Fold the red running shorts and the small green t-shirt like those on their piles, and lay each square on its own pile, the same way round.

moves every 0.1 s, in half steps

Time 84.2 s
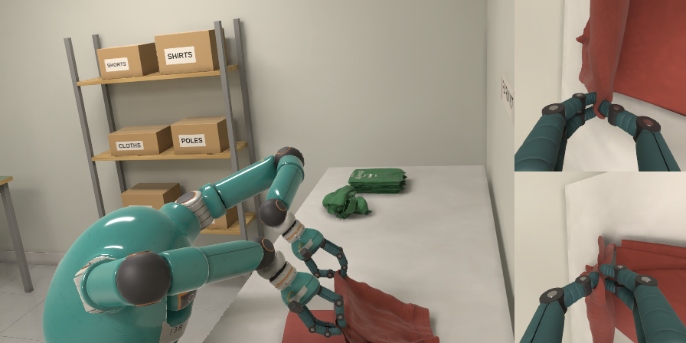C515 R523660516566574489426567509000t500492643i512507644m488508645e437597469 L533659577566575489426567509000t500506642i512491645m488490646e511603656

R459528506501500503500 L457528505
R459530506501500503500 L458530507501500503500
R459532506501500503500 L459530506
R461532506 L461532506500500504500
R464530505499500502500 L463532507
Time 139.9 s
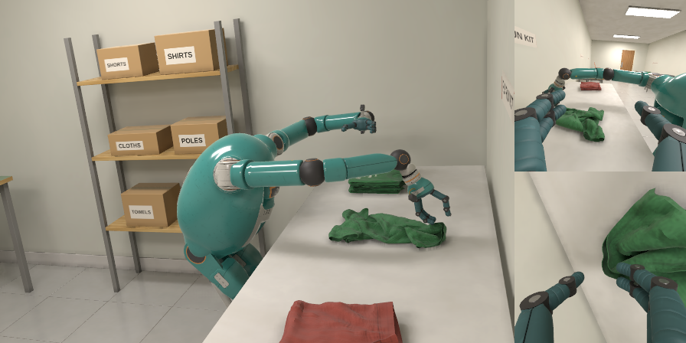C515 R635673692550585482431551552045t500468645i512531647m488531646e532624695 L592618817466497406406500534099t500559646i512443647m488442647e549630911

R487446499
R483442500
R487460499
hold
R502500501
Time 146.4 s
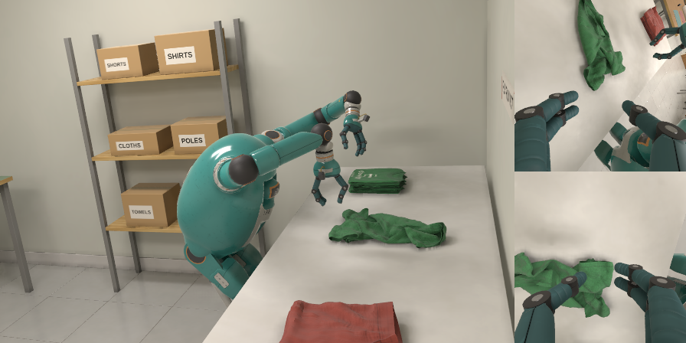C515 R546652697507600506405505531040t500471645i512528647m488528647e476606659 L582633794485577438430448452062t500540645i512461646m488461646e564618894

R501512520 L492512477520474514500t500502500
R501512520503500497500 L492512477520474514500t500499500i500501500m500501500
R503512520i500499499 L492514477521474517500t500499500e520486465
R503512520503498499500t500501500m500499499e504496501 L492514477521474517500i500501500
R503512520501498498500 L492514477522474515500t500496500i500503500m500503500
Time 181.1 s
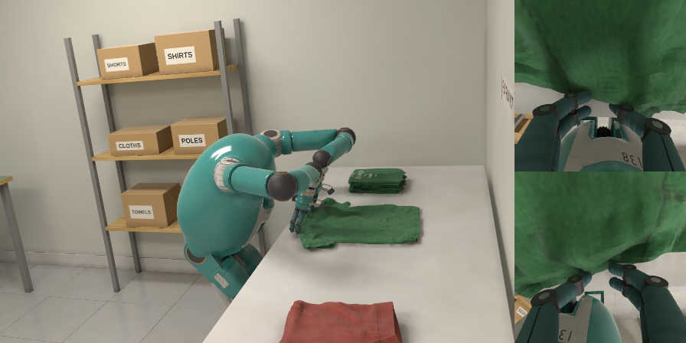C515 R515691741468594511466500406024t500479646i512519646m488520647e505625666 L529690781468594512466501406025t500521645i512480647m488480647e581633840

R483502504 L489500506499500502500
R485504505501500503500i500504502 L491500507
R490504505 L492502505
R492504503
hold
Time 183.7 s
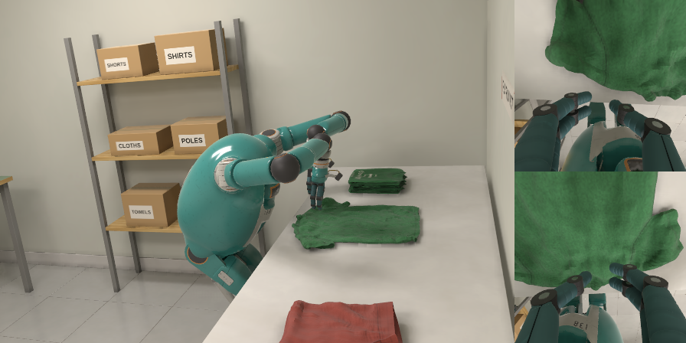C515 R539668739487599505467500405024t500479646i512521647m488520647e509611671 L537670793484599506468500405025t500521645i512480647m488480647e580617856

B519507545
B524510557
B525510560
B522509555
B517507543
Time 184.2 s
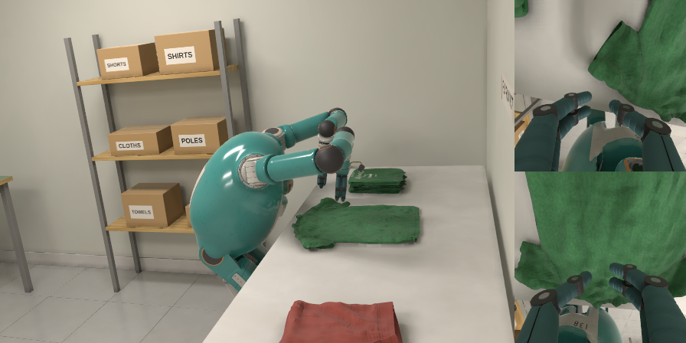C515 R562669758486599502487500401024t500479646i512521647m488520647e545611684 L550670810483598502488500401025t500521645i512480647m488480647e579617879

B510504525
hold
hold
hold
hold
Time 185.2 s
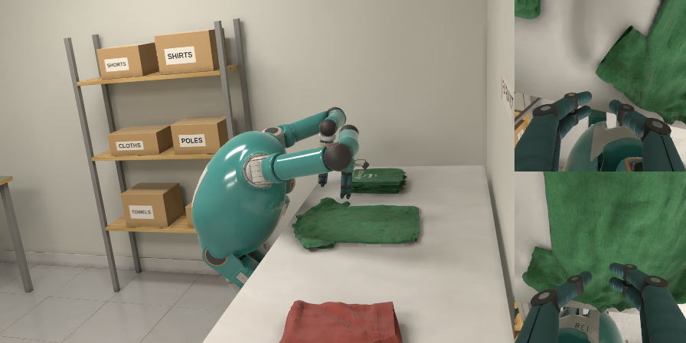C515 R567669761487599501489500401024t500479646i512521647m488520647e553612688 L551670812483599502487500401025t500521645i512480647m488480647e578617884

R558500512498504493500 L507502498497516497500
R563502514499506491500i500499500 L505504498497518497500t500499500m500501500
R572502513497508490500 L506504496498520495500
R578502513497508490500 L508506497498522495500
R583502513498506489500e520498531 L510508497497524497500
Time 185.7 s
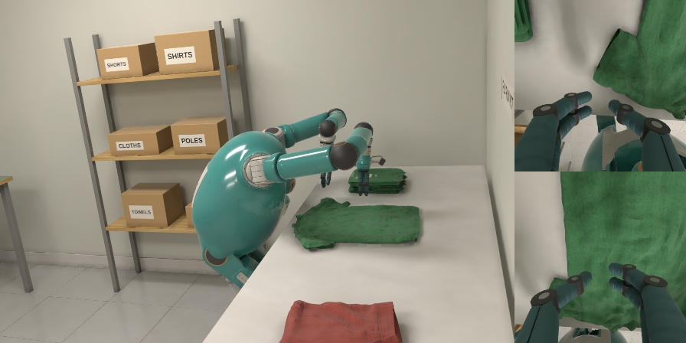C515 R587669765495600500483499402024t500479646i512520647m488520647e559613695 L553671812487599503469499405023t500521645i512480647m488480647e578618882

R585504514499508487500 L510510497497526497500
R586504512497508486500 L508510497498526495500
R586506510496508488500 L508512497496526494500
R584508509498508489500 L508514497496526494500
R579510507499508487500 L510514497498524495500
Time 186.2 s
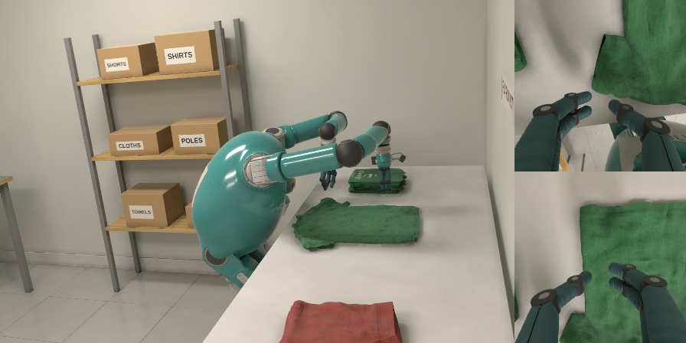C515 R610671767505600498475499403024t500479646i512520647m488520647e565614706 L555674811493600502447498415023t500520645i512480647m488481647e579621882

R574518503498508489500 L510516497499514497500
R569528503498506493500 L508520497
R561538502500504496500 L508522497
R553542501 L507524498
R545538500500502496500 L505522498
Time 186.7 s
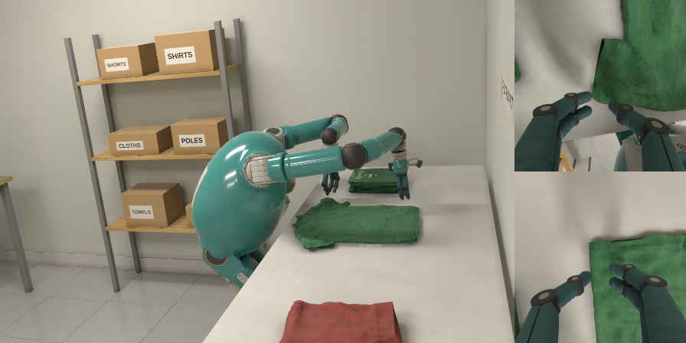C515 R627679767510599496471499404024t500479646i512520647m488520647e569620715 L558680810493600502444498417023t500520645i512480647m488481647e580625881

R537532499500504496500 L505518498
R520520499
L502504501
hold
hold
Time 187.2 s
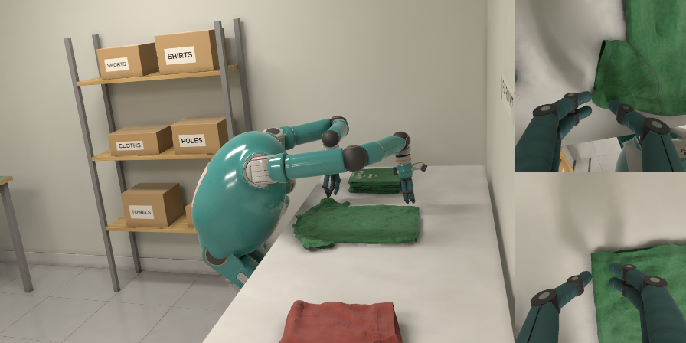C515 R631683767512599496470500405024t500479646i512520647m488520647e570622718 L558682810493600502444498417023t500520645i512480647m488481647e580627881

R501506503499500502500 L500506500
R503514503497500503500 L500514500e500500500
R501522503495500502500 L500520500
R502524501495500502500 L500522500499502497500
R502526501497500503500 L497524501
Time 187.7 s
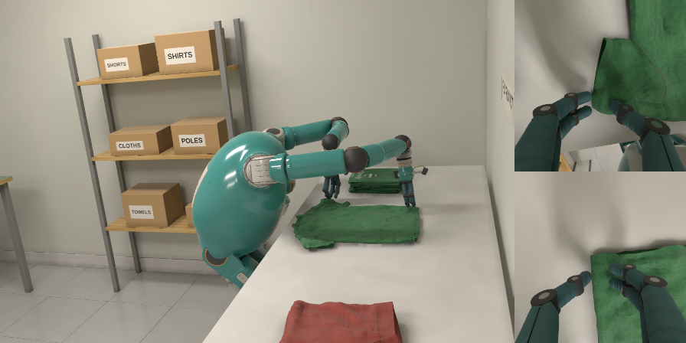C515 R631687768510599493470496405024t500479646i512520647m488520647e571624720 L558687810494600502443498418023t500520645i512480647m488481647e580628881

R501526503497500503500 L500524500499500497500
R501524503495502502500 L500520500
R502518501 L500516500
R502510501497500501500 L500510500
hold
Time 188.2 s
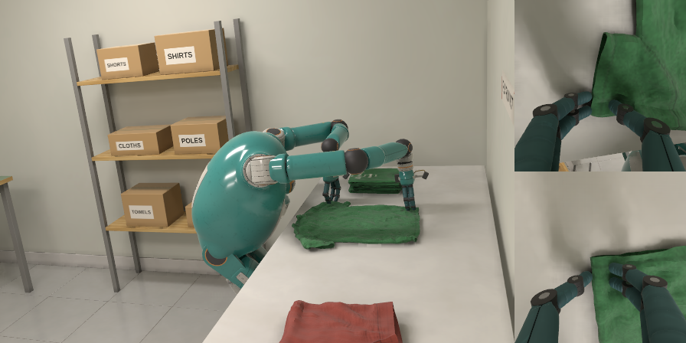C515 R632691768508599490470493405023t500480645i512520647m488520647e572627724 L558691810495600502443499418023t500520645i512480647m488481647e580631881

Rt500499500
Rm500499500
Li500501500
hold
Ri500499500 Lm500501500
R500506496t500506498i500494498m500494498 L499500497t500494498i500505498m500506498
R498506493t500513495i500488496m500489496 Lt500487495i500510496m500511496
R499506491t500522491i500482493m500482494 L498502495t500479491i500517494m500517494
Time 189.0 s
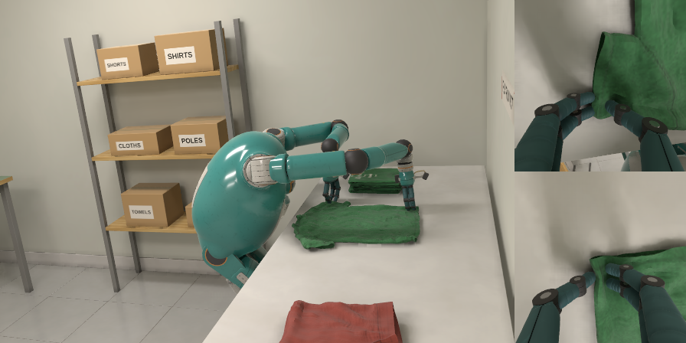C515 R631692767508599490470493405008t500488642i512513645m488513644e572627723 L558691810495600502443499418008t500512642i512486644m488488645e580631881

R498504493t500522489i500482492m500482493 L496502494t500478489i500518493m500518493
R498502495t500516492i500486494m500485494 L496500494t500483492i500515495m500514494
R498500495i500487495 L498500495i500512496m500513495
Rt500508497i500491498m500492498 Lt500486493
Rt500503500i500496500m500496500 Lt500486493i500513495m500514495
Rt500501501i500498500m500498500 Lt500485492i500513494m500514494
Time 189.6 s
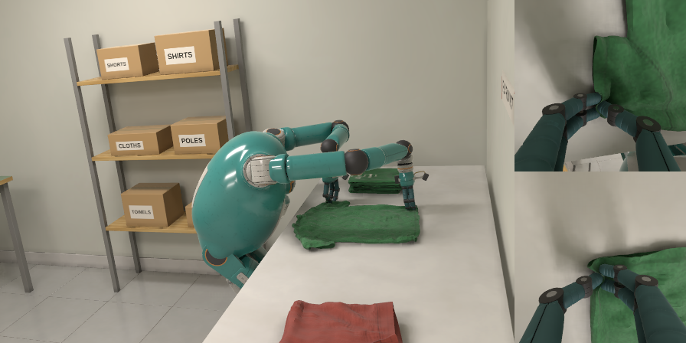C515 R631692766508599490470493405000t500494641i512507644m488507644e572627722 L557691808495600502443499418000t500505641i512493644m488494644e581632879

Rt500504499i500496498m500496499 Lt500484492i500514494
Rt500507497i500493497m500493497 Lt500484491m500515493
Rt500510496i500491496m500491497
Rt500512494i500489495m500489495 Lt500483491i500515493
Rt500515493i500486494m500487495
Rt500517491i500484493m500485493 Lm500516492
Lt500483490i500516492
Rt500517490i500484492m500484493 L498498499m500517492
R501496498502500501500 L499488497500498500500
R499490497503500499500 L500478496500496500500
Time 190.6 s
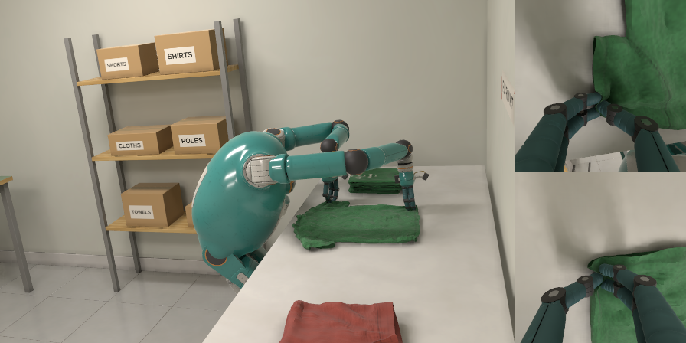C515 R631692766507599490470493405000t500495642i512506645m488507645e572627722 L557690808495600502444499417000t500504642i512494644m488494645e581631879

R499486497503500499500t500516491i500485493m500486493 L498470493500494500500
R499482497503500499500t500510495i500490496m500490496 L497468490500494500500
R500480496504500500500t500505498i500494498m500495498 L496466488500494500500
R498480493505500498500 L495466485502494501500
R497480492 L495464481502492501500
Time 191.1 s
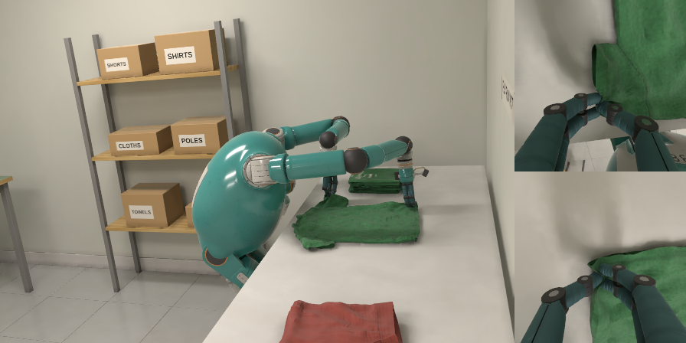C515 R631687765509599493469496405000t500495642i512506645m488507645e571625718 L556681805495600502448499414000t500504642i512494644m488494645e581626876

R497480490504498500500m500494498 L492464476500492500500
R497482490505498498500 L491466473501492498500
R496484488505500498500e489484474 L491466469501490498500
R494486483507500498500 L489466461500488500500
R493484480507500498500 L486468454500488500500
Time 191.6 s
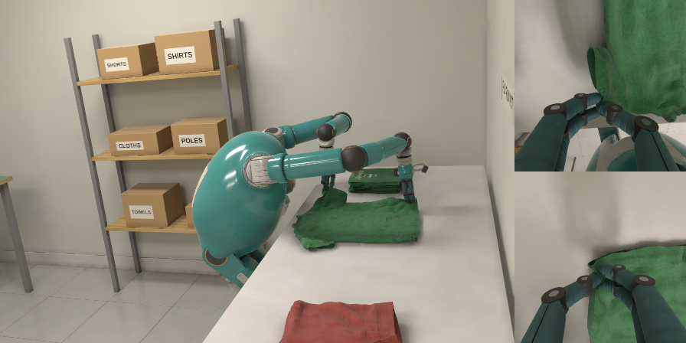C515 R630682762511599498470501405000t500494642i512506645m488507645e568621712 L554671797495600502456499410000t500504642i512494644m488494645e583619866

R490488475507500498500m500493497 L483472444501486498500e501468436
R491488473508498497500 L482472437501486498500
R490490470510498497500 L480478434499486497500
R490492470510498497500 L480486434498484499500
R491500473510500497500 L482498437498486499500
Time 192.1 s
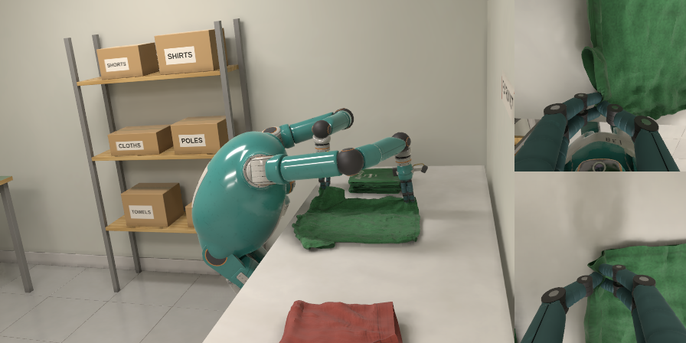C515 R627679755513599506471509405000t500494642i512506645m488507645e564621701 L549665781497600501469500405000t500504642i512494644m488494645e582613848

R493502474510500497500 L481506439499486497500
R491506473509498499500 L480516441499486497500t500482490
R493506474510498497500 L482522441499488497500
R494508476510500497500 L484524447499488497500
R493510478511500500500 L485524451499488497500
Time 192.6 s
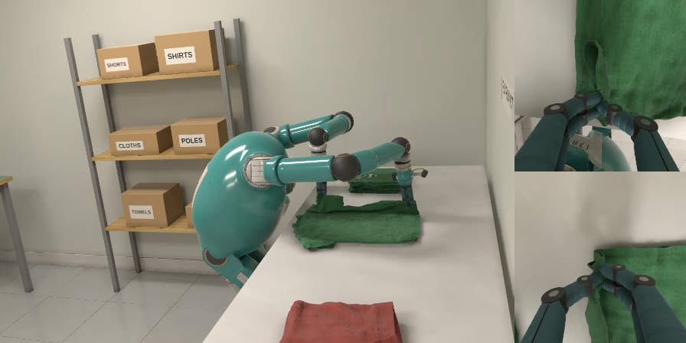C515 R625681748516598515472519406000t500494642i512506645m488507645e558623692 L544669765499600501481500402000t500504642i512494645m488494645e579613831

R493510480509500499500i500493497 L486526458499488497500t500482489i500517492m500517491
R496510483507498498500 L490526466499490497500
R497510486507498498500 L491526469501492498500
R497512486506500500500 L491526473503494499500
R496512488504500500500 L494528476503494499500
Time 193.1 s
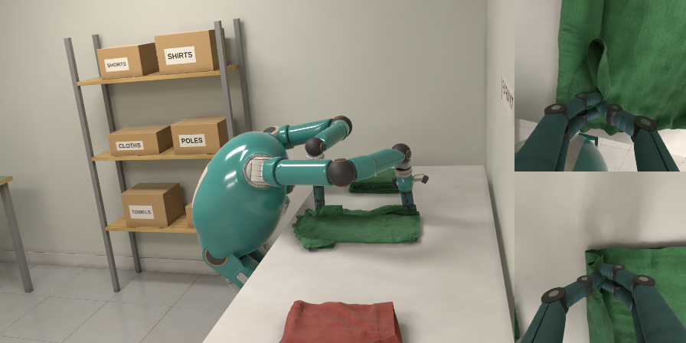C515 R624683744516596522473526407000t500494642i512506645m488507645e554625687 L541676756500600502489502401000t500504642i512494645m488494645e575616821

R497512490504500500500 L495526481501494498500
R498510493504500500500 L494526483501494498500
R498508493504500500500 L495526485500494500500
R498510493504500500500 L496524488500496500500
R498508495504500500500 L499520491500496500500
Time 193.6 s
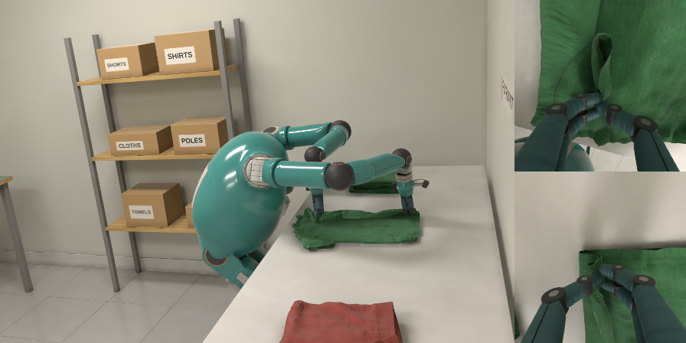C515 R623686742516595526473530408000t500494642i512506645m488507645e552627684 L539683751501600503495503400000t500504642i512494645m488494645e573619816

R499504497t500507498
L498504499
hold
Rt500507497 L500500500
Ri500492497m500492497
hold
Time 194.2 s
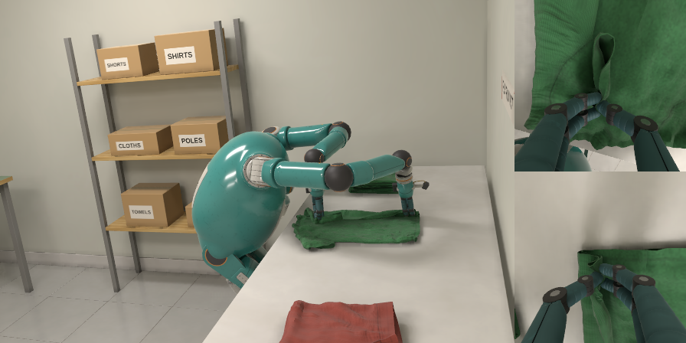C515 R623687741517595527473531409000t500495643i512507646m488507646e552627684 L539685750501600503496503400000t500504642i512494645m488494645e573620815

R499504497496500500500 L500506496
R498506495493500502500 L498512493
R497508492492500503500i500492496 L497514490
R497508492492500503500 L497512490i500516492
R500504496t500502499i500497498m500497498 L498508495t500490494i500509495m500510495
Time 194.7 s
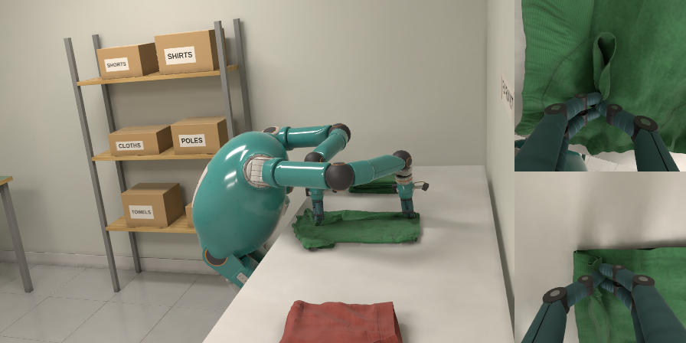C515 R622689740515597521473525407000t500495643i512506646m488507646e552627684 L539688749501600503496503400000t500504642i512494645m488494645e572622813

R501500498497500501500t500491501i500507500m500507500 Lt500505501i500496500m500496500
R500500500t500484502i500514500m500513500 Lt500517503i500486501m500486501
Rt500483503i500515501m500514501 Lt500519504i500485502m500484502
Rt500489502i500510501m500509501 Li500487502
Rt500496501 Lt500506501i500494501m500494501
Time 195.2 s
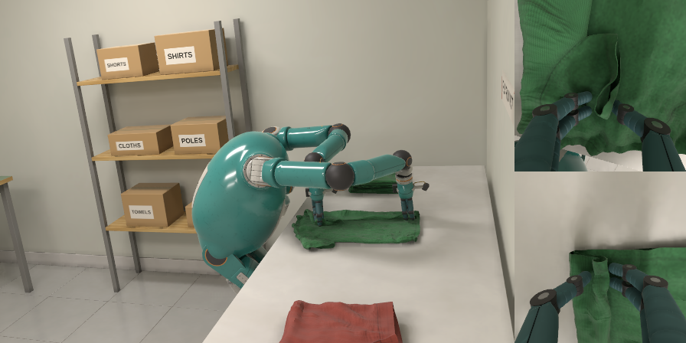C515 R622689740514597521473524407025t500478646i512520647m488520647e553627685 L539688749501600503496503400026t500522646i512479646m488479647e572622813

Rt500499500 Li500498500
hold
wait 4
R499500497490502503500 L500502494
R498502493481502505500 L500502489496500500500
R497502492477502508500 L499502487493500502500
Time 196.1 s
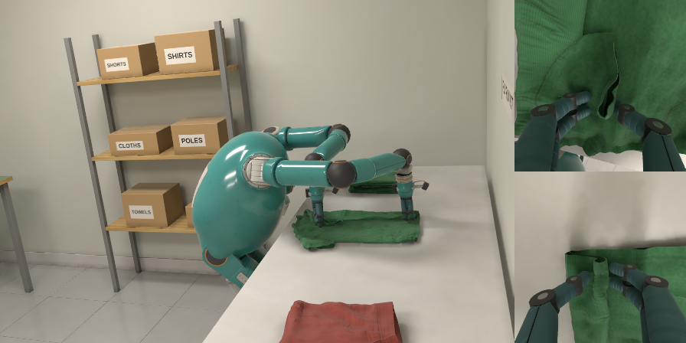C515 R622689738512599512471515405026t500478646i512521647m488520647e554626687 L538688747501600501496501400027t500522645i512479646m488479647e572622813

R495502490477502508500 L499500487492500503500
R495500490477502508500 L499500485
R496500488478502507500 L499502485495500502500
R496502488481500505500 L498502484495500502500
R495502485485500505500 L498500484496500500500
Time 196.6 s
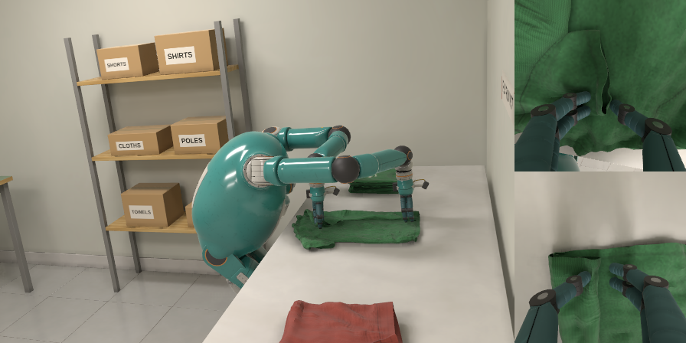C515 R620689735505600493470495405026t500478646i512521647m488520647e559624693 L538688743498600496496496400027t500522645i512479646m488479647e572624813

R494500483 L496500481
R493500478 L497500480
R493500478 L497500480
R493500480 L498498482
R493498484 L499496487
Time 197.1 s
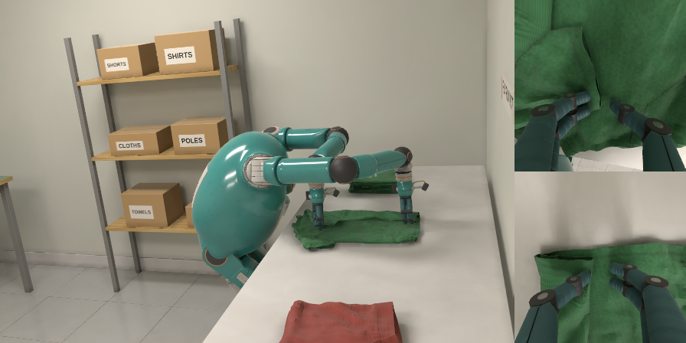C515 R619689730504600491470493405026t500478646i512521647m488520647e557624690 L537688738499600495496495400027t500522645i512479646m488479647e569624809

R494494487 L499494491
R495486490 L498486493
R495476492e493478495 L498478495
R494466493e491474495 L500468496
R494458493e493480495 L500462496
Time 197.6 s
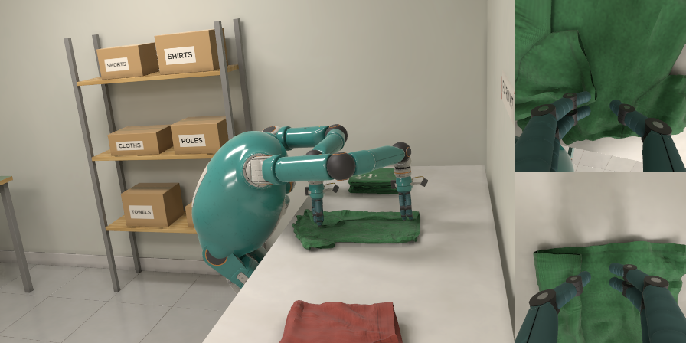C515 R617683727504600491470493405026t500478646i512521647m488520647e555620688 L537682736499600495496495400027t500522645i512479646m488479647e568621808

R493452495 L501456498
R495448496 L501454498
R496466499 L500470500
hold
hold
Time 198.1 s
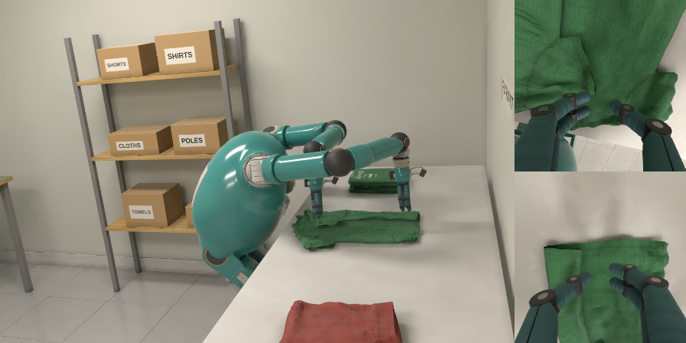C515 R616675727504600491470493405026t500478646i512521647m488520647e553616687 L537675736499600495496495400027t500522645i512479646m488479647e567617808

hold
hold
R495496502500496500500 L510496519
R489494502502494501500 L519490540500498500500
R484490502502492501500 L527486553502498501500
R481490504501490503500t500501500i500499500 L531486559502498501500t500499500m500501500
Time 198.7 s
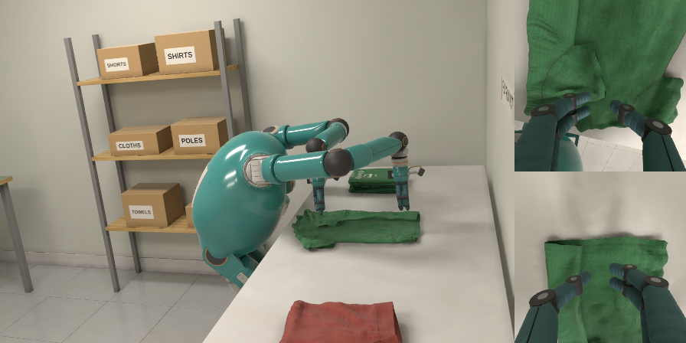C515 R614674727504600492473494404026t500478646i512521647m488520647e552616686 L541673743499600496497496400027t500522645i512479646m488479647e571616814

R477488504503490503500 L537486564502498501500i500501500
R474488507503488503500 L542486568503496499500
R470488505504488501500 L548484570
R466490506504486501500m500499500 L553484572504498500500i500499500
R460490508505486504500 L560484573504496500500i500501500m500501500
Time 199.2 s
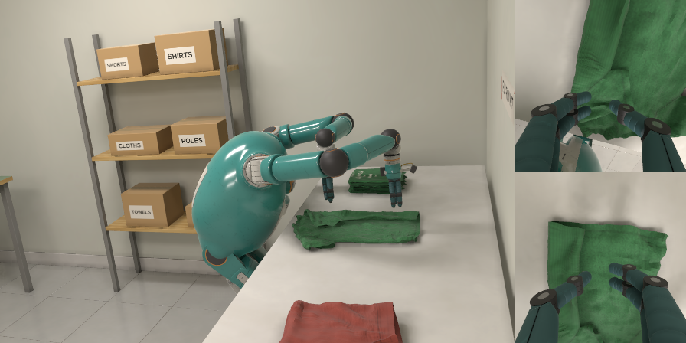C515 R607671729503600496485496401024t500479646i512520647m488520647e548614682 L553669761499600497499497400025t500521645i512479646m488479647e579614833

R460490510505486504500 L564486572
R455492510503486503500 L569488570503496499500e512494580
R453496512503484503500t500501500 L572492569504496500500i500499500e507494576
R450496513505482504500 L576494564503496499500t500499500i500501500
R448498518505482504500 L579498561501494498500
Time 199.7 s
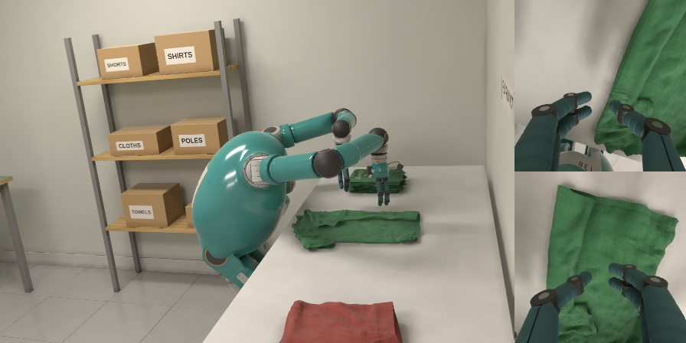C515 R594669732501600500499500400023t500479646i512520647m488520647e543613678 L572666780500600499503499400024t500521645i512480646m488480647e582614854

R446500528502482505500e488488493 L583500556501492496500
R444502538500482504500e497488501 L587500551500494496500
R444500549501480503500 L591500548500494496500
R443502559503480503500 L592500544500492496500
R444502566503482503500 L594502539500492496500
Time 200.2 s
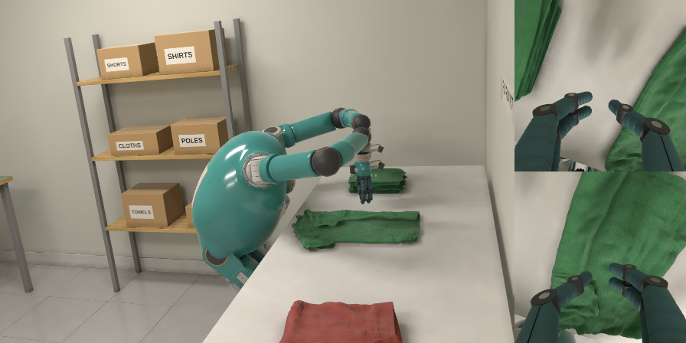C515 R579669743498600501517502401023t500480646i512520647m488520647e542612678 L596666794503600499509498400023t500520645i512481646m488480647e582616868

R445502569500484504500 L594500534498494495500
R447502570500484504500 L590500528498496495500
R450502568503486503500 L585500524500494496500
R453502565503486503500 L580500520500494496500
R455504560501488503500e535492543 L575500516500496496500
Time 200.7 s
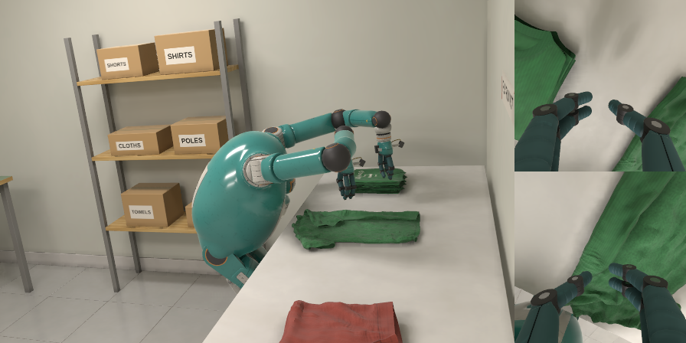C515 R565669762495600502531503405023t500480646i512520647m488520647e552612688 L620666801506600497515497401023t500520645i512481646m488480647e582617869

R459504555501488503500 L568502513500496496500
R467502547502490501500 L557500509
R481502527 L533500504499498497500
R495500509
hold
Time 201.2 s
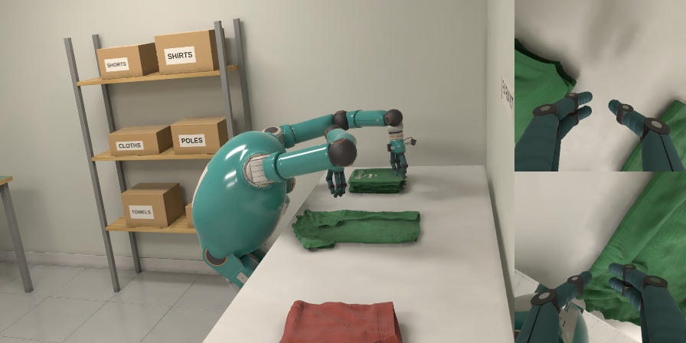C515 R558670772494600502537504407023t500480646i512520647m488520647e558610696 L631666803508600497517496402023t500520645i512481646m488480647e583618865

hold
B500500499
B500497494
B500491485
B499485473
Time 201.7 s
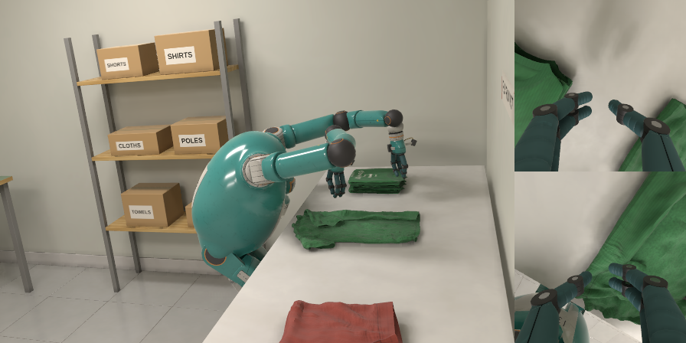C515 R557670769494600502535504406023t500480646i512520647m488520647e556610692 L631666799508600496515495401023t500520645i512481646m488480647e584618861

B499479463
B499474454
L501498498 B499469447
B498467441
B498465438
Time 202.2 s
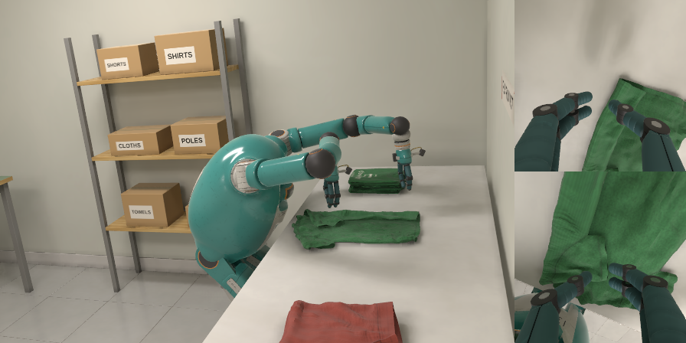C515 R548670740494600503518504402023t500480646i512520647m488520647e533610666 L626666757507600495497496400023t500520645i512481646m488480647e590618826

B498465437
B498465439
B498467442
B498471447
L499500502 B499475454
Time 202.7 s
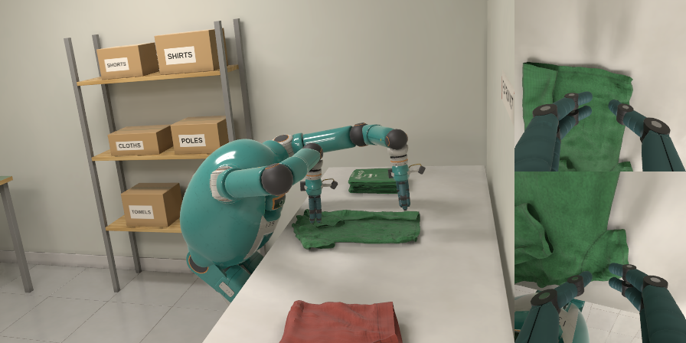C515 R529670707496600505496505400023t500480646i512520647m488520647e498610638 L609666706506600494475496403023t500520645i512481646m488480647e590618782

B499479463
B500485473
B500491483
hold
hold
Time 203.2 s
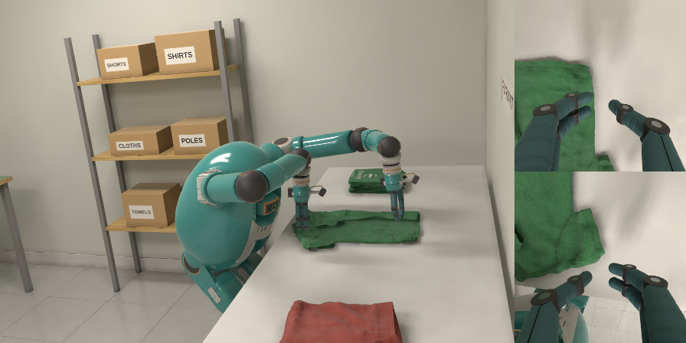C515 R520670696496600505487505401023t500480646i512520647m488520647e482610630 L599666687506600494466496406023t500520645i512481646m488480647e587618765

hold
hold
hold
R504506501500498500500 L503510503503500499500
R509514504500496500500 L507518509503498499500
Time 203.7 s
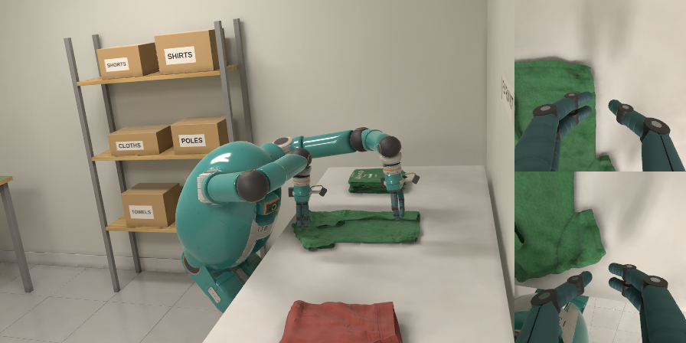C515 R520670696496600505488504401023t500480646i512520647m488520647e483611630 L600667688506600494467496406023t500520645i512481646m488480647e587618765

R514518503500494500500 L511526511503498497500
R516520504498492499500 L511530511503498497500
R516524504497492501500 L511534511506498496500
R514528503497492501500 L510534513506496496500
R514530503498490499500 L509536510506496496500
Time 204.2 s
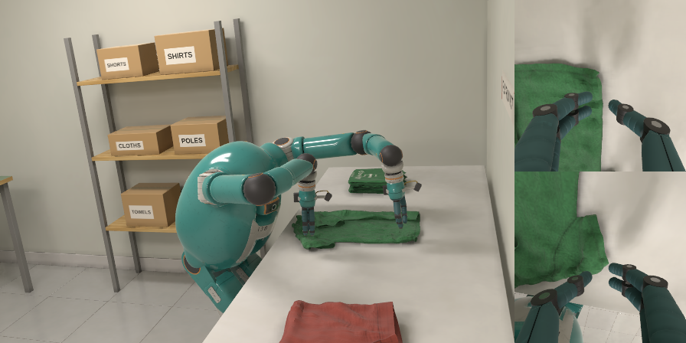C515 R524676697495600503494503400023t500480646i512520647m488520647e488615632 L603675691509600498469501405023t500520645i512481646m488480647e588622766

R511530504498490499500 L507536509506496496500
R507532503500492500500 L505536504506498496500
R504532501500492500500 L502536501505498498500
R500532500 L500534500
R500532500 L500530500
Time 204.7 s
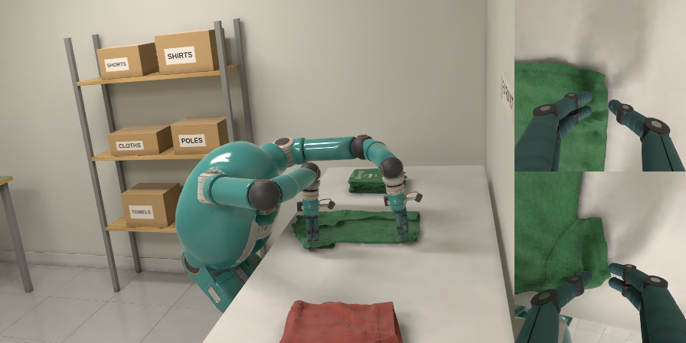C515 R526685698495600502502502400023t500480646i512520647m488520647e491620632 L604685692512599503471506404023t500520645i512481646m488480647e588626765

R500528500 L500526500
R500526500 L500524500
R500522500 L500520500
R500518500 L500516500
R500512500e503498503
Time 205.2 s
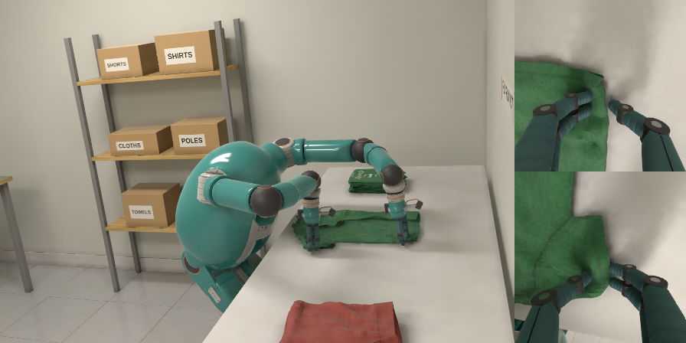C515 R526691698495600502502502400023t500480646i512520647m488520647e491624632 L604690692512599503471506404023t500520645i512481646m488480647e588629765

Re500496500
Ri500499500 L499504502
Rt500499500
hold
Lt500501501
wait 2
Rm500499500 Lt500499500m500501500
R501504503t500508497i500494498m500493498 L501506503t500495499i500503500m500504499
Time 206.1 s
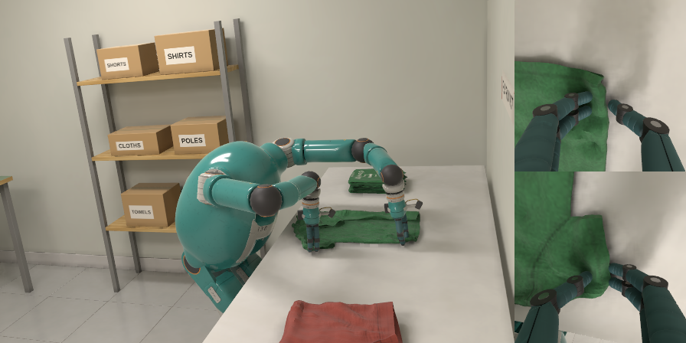C515 R526692698495600502502502400023t500480645i512520646m488519647e491623632 L604690692512599502471506404022t500520646i512481646m488480647e588629765

R500504504t500516494i500487496m500487496 L502506505t500489496i500508498m500509497
R500504506t500524488i500481492m500481492 L503506510t500481492i500514495m500515495
R500502506t500521490i500483493m500483493 L503504510t500475487i500520492m500520492
R500500506t500515493i500487495m500487495 L502502505t500481490m500517493
R500500506 L500500504t500487493m500513495
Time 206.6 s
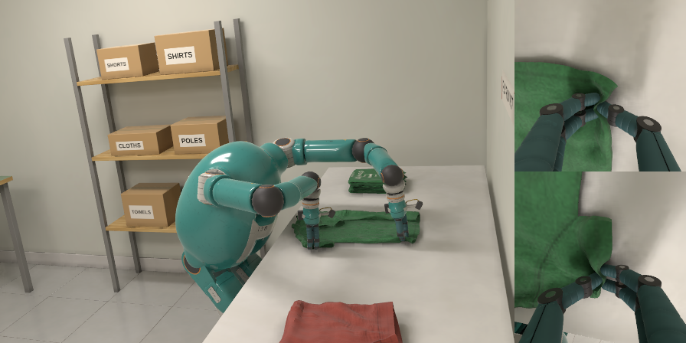C515 R526692699495600502502502400000t500494640i512508643m488508643e493624633 L604691694512599503471506404000t500504640i512492643m488493643e588629766

Rm500487495 L501500503t500492497i500508498m500508498
Rt500515492i500487495m500486494 Lt500497500i500504500m500503500
Ri500486495m500485494 Lt500498501i500503500
Ri500486494 Lt500497500i500504499
Rt500516491 Lt500495498i500505498m500505498
Rt500517491i500486493m500485493 Lt500495498i500506498
Lt500493497i500508497m500508498
Lt500491496i500509497m500509497
Ri500485493 Lt500492497i500508497m500508497
Rm500484492 Lt500489495i500510496m500510496
Lt500486492i500513494m500513494
Rt500517490 Lt500483491i500515493m500515493
